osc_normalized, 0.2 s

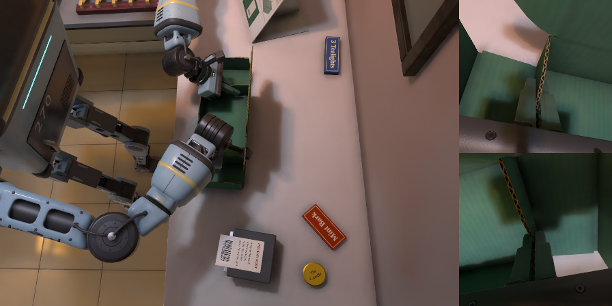R 481 -26 43, -12 -1 -99, 10 -100 0, 2. L 498 197 36, 68 7 -73, 11 -99 0, 2. Base. Camera 660 -291 1005, -14 28 -95, 98 19 -9

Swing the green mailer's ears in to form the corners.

[0.000, 0.000, 0.000, 0.000, 0.000, 0.000, 0.96, 0.001, 0.000, -0.017, 0.000, -0.047, 0.013, 0.94, 0.000, 0.000, 0.000]
